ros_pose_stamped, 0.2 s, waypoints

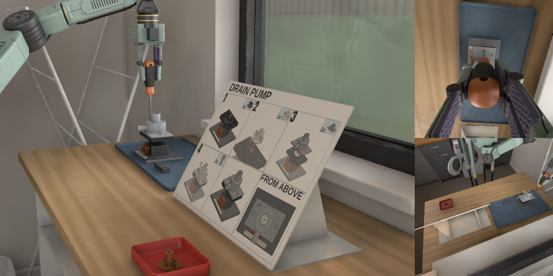R 775 89 245, 1 0 -100, 99 -14 0, 31. Base. Camera -20 -1272 403, 58 78 -22, 80 -60 0
pose: {position: {x: 0.7748, y: 0.0888, z: 0.2454}, orientation: {x: 0.753, y: 0.657, z: 0.002, w: 0.001}}
gripper: {position: 0.0306}
base: {forward: 0.0000, left: 0.0000, turn_left: 0.000}

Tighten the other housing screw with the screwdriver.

pose: {position: {x: 0.7756, y: 0.0882, z: 0.2434}, orientation: {x: 0.896, y: 0.444, z: 0.001, w: -0.002}}
gripper: {position: 0.0000}
base: {forward: -0.0001, left: 0.0000, turn_left: 0.000}
